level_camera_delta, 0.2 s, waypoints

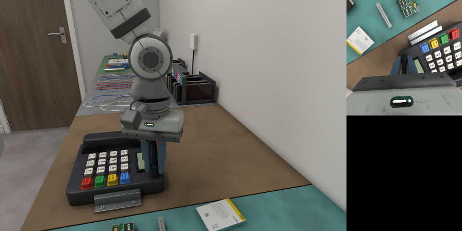R -39 279 376, 0 100 -1, -98 0 19, 18. Base. Camera 339, 0 40 92, 100 0 0

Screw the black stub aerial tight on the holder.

R500500500501556499490 B500500500
